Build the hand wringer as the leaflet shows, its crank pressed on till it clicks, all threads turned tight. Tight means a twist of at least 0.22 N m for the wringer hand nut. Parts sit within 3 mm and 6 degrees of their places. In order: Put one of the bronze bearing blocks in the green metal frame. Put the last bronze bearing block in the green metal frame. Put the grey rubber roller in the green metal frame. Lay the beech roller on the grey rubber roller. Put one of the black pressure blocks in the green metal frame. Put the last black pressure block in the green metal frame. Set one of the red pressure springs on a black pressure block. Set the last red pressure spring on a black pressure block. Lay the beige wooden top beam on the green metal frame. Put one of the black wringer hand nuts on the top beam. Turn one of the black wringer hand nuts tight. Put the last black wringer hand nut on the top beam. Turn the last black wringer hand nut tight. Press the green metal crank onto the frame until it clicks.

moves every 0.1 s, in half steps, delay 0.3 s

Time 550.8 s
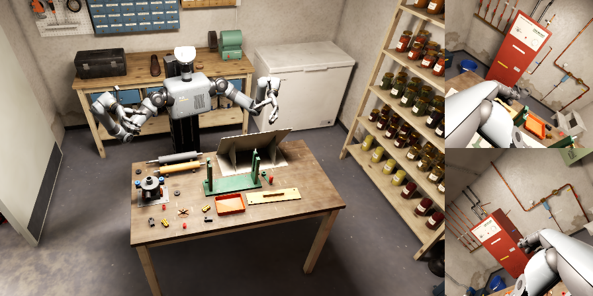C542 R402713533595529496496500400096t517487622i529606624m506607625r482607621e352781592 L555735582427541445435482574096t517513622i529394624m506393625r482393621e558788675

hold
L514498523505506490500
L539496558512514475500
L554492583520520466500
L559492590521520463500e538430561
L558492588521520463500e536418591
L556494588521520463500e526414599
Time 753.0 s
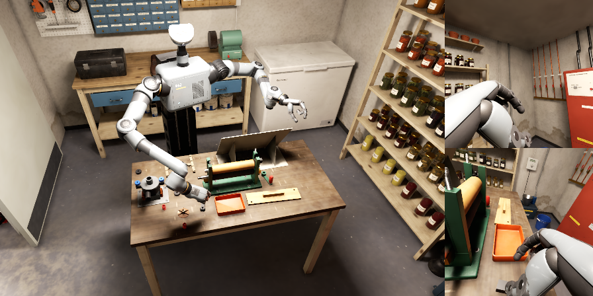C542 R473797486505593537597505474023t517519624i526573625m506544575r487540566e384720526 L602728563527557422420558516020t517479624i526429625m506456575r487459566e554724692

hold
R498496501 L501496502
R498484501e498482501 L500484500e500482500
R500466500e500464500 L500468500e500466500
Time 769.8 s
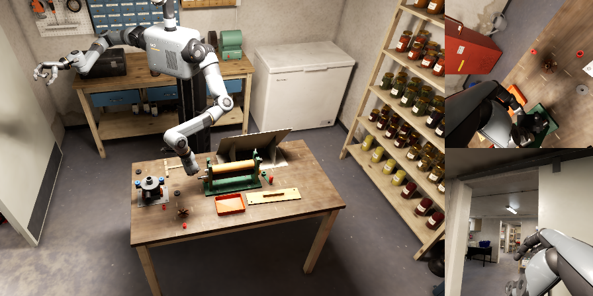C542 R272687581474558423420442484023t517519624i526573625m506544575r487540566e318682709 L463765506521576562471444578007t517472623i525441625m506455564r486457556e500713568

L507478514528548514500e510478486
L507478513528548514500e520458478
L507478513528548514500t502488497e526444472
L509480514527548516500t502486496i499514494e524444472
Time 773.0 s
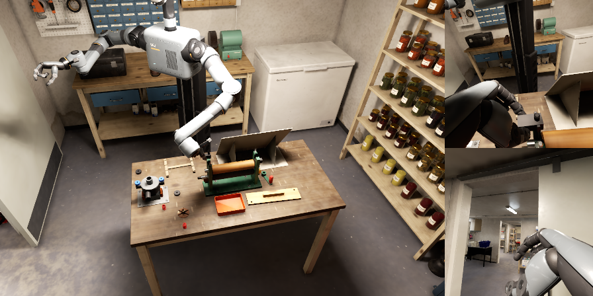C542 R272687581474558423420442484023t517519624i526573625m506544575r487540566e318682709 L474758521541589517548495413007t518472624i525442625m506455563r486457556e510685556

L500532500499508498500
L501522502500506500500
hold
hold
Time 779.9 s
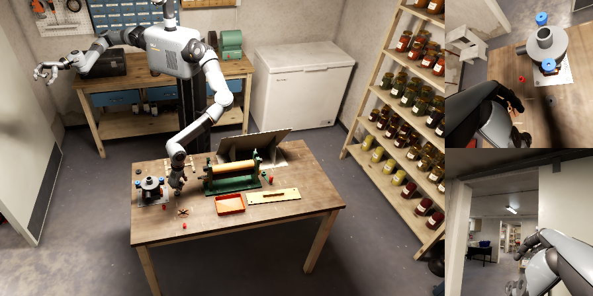C542 R272687581474558423420442484023t517519624i526573625m506544575r487540566e318682709 L446789500537587532557452567021t516479623i526428625m506456575r487460567e502700559

L478526480481452526500
L478526480483454529500
L478526480484456533500
L478528480485458535500
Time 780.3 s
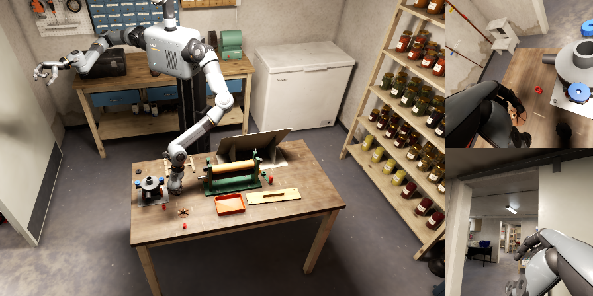C542 R272687581474558423420442484023t517519624i526573625m506544575r487540566e318682709 L440794495513595527533470589021t516479623i526428625m506456575r487460567e502706564

L478528480485458535500
L476528481483458536500
L477528483485462535500
L487520492491476522500
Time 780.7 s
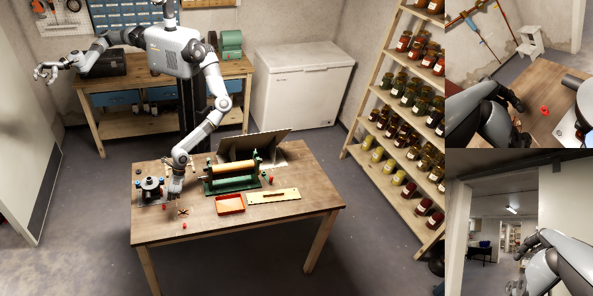C542 R272687581474558423420442484023t517519624i526573625m506544575r487540566e318682709 L434799490483597516507485599021t516479623i526428625m506456575r487460567e500715571

hold
hold
hold
hold
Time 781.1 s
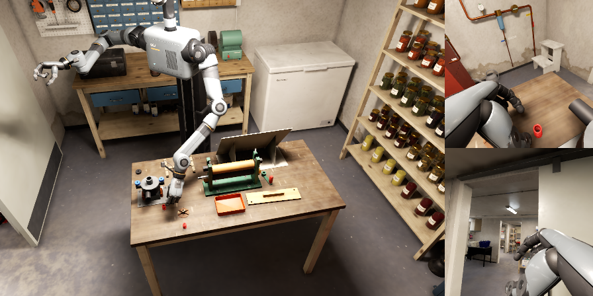C542 R272687581474558423420442484023t517519624i526573625m506544575r487540566e318682709 L429804486459591500484493598021t516479623i526428625m506456575r487460567e493724579

hold
L489520500
L477540500
L475546500
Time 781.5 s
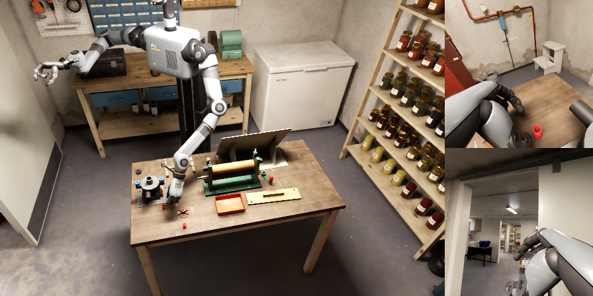C542 R272687581474558423420442484023t517519624i526573625m506544575r487540566e318682709 L429804486459591499483494598021t516479623i526428625m506456575r487460567e492724579

L481542500
L485534501
L490528501
L496516501
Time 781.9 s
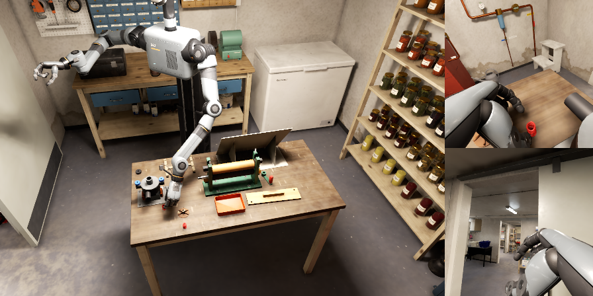C542 R272687581474558423420442484023t517519624i526573625m506544575r487540566e318682710 L426811486459591499483494598021t516479623i526428625m506456575r487460567e484726579

hold
hold
hold
hold
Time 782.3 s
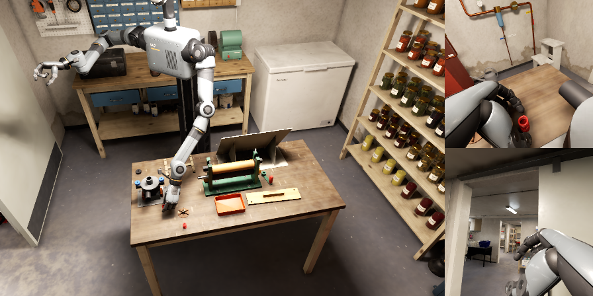C542 R272687581474558423420442484023t517519624i526573625m506544575r487540566e318682710 L423817486459591499483494598021t516479623i526428625m506456575r487460567e476726578

Lt500497500i500502500
Lt500495500i499504500
hold
Lt500496500i499504500
Lt500497500i499504500
Lt500497500i499504500
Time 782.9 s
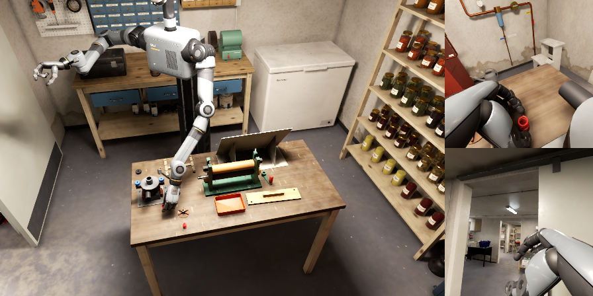C542 R272687581474558423420442484023t517519624i526573625m506544575r487540566e318682709 L423817486459591499483494598016t517476623i526430625m506456575r487460567e476726578

Lt500497500i499504500
Lt500497500i499504500
Lt500497500i499504500
Lt500496500i499504500
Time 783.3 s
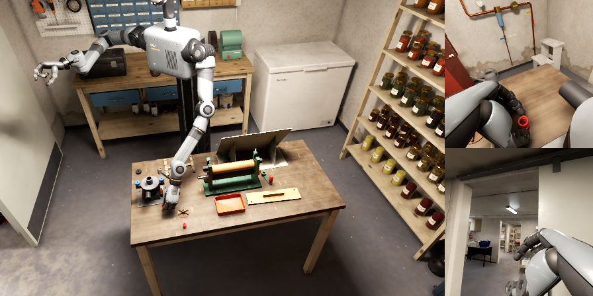C542 R272687581474558423420442484023t517519624i526573625m506544575r487540566e318682709 L423817486459591499483494598010t517473623i525435625m506456575r487460567e476726578

Lt500496500i499505500
Lt501498499i500503499r500500499
Lt501495498i499506497m500500497r500500497
hold
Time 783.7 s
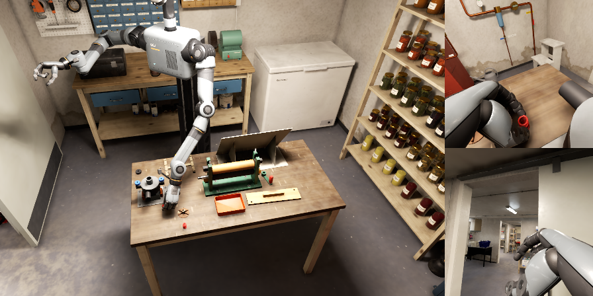C542 R272687581474558423420442484023t517519624i526573625m506544575r487540566e318682709 L423817486459591499483494598006t516470624i525439625m506456575r487460567e476726578

Lt501492498i499507498m500500497r500500497
Lm500500497r500500497
L500500500t502493499m500500497r500500497
Lm500500497r500500497
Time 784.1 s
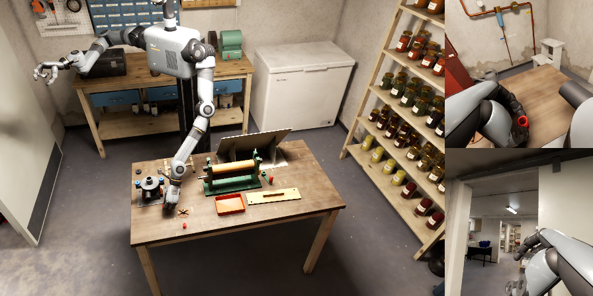C542 R272687581474558423420442484023t517519624i526573625m506544575r487540566e318682709 L423817486459591499483494598005t516469623i525440624m506456572r487460564e476726578

hold
Lm500500497r500499498
L500498500
L500486500
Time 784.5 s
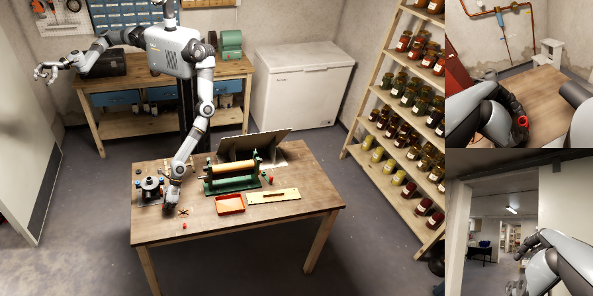C542 R272687581474558423420442484023t517519624i526573625m506544575r487540566e318682709 L423817486459591499483494598004t516469623i525440625m506456569r487460561e476726578

L500468500m500500498r500499499
L499446498e554494498
L500436500e558490497
L501458502
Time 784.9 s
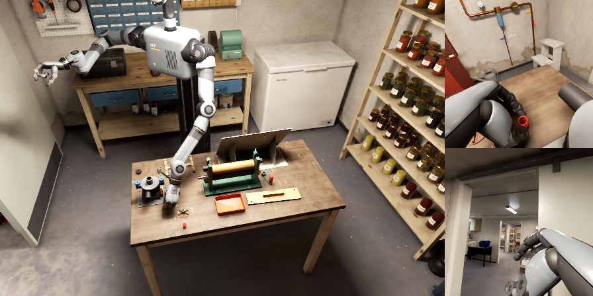C542 R272687581474558423420442484023t517519624i526573625m506544575r487540566e318682709 L423815486459591499483494598004t516469623i525440625m506456566r487459559e477726578

L500486500
L499498498
hold
L498492501
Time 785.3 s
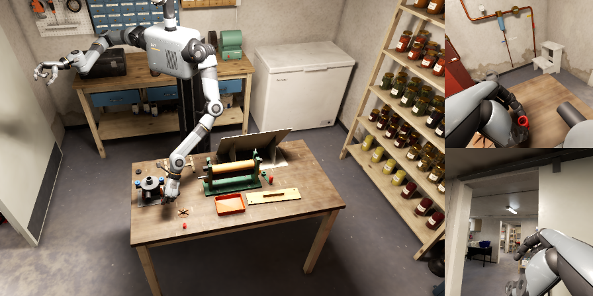C542 R272687581474557423420442484023t517519624i526573625m506544575r487540566e318682709 L423805486459591499483494598004t516469623i525440625m506456565r487458558e487725578

L500456500
L502416499
L502398499e556476491
L500396500e550472487
